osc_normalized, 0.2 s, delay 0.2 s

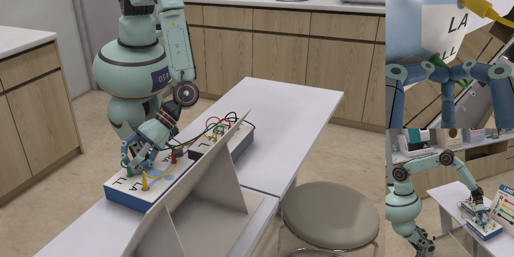R 333 -552 820, -34 -72 -60, -25 -55 80, 2, tips 0 -10 130, 9 2 133, -8 2 133. Base. Camera 967 -1181 1417, -48 73 -49, 85 52 -6

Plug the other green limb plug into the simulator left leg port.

[0.029, 0.082, 0.114, 0.000, 0.000, 0.000, 0.70, 0.000, 0.000, 0.000, 0.000, 0.000, 0.000, 0.000, 0.000, 0.000, 0.000, 0.000, 0.000]
